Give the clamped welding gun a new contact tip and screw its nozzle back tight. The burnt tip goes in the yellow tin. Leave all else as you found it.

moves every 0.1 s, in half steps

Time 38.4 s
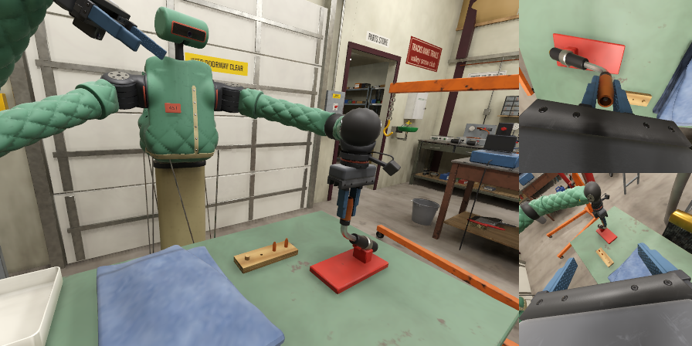C515 R450478368582557509505508400110e316532387 L558564385500600501416501446024e584514509

L497494501500390500500
L497494501500384500500
L497494501497384501500
L499494502497384501500
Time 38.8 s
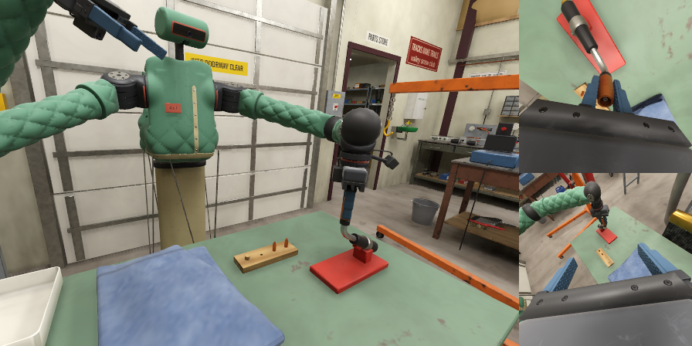C515 R450478368582557509505508400110e316532387 L558564385500600501483500401024e583517509

L499494502500384500500
L497494501500384500500
L497494501497384501500
L497494501497384501500
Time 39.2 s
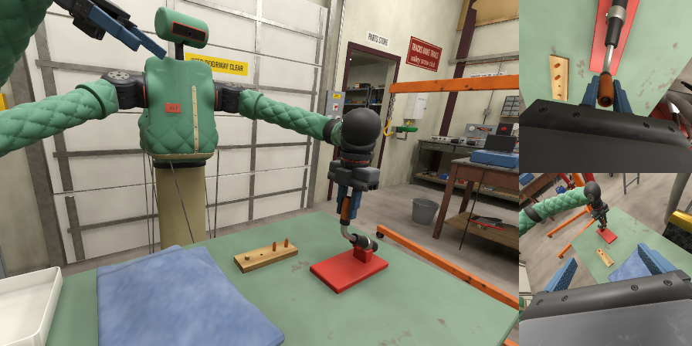C515 R450478368582557509505508400110e316532387 L558564385500600500562500421024e582520510

L499492502498386499500
L497492501497382501500
L497492501497384501500
L497492501498386499500
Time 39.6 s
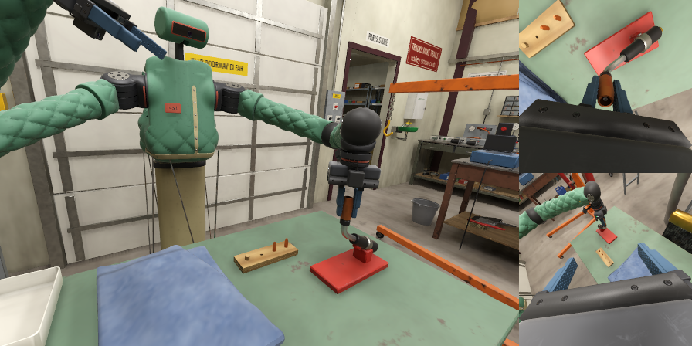C515 R450478368582557509505508400110e316532387 L558564385500600500600500493024e581523509

L499492502498384499500
L499492502497382501500
L499492502498382499500e481532483
L499490502498384499500e481530483
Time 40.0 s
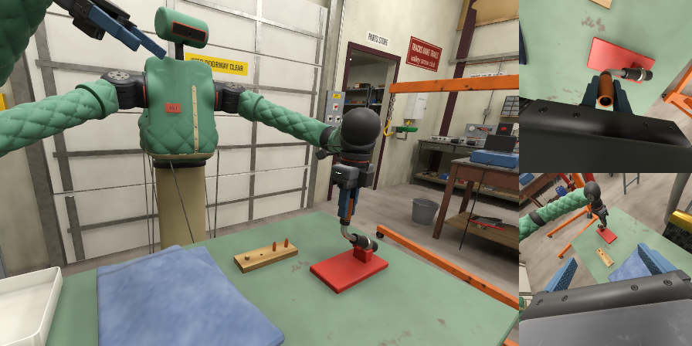C515 R450478368582557509505508400110e316532387 L558564385500600500572500569024e580528509

L497490501497384501500
L497490501498384499500
L499490502498386499500
L499490502498382499500
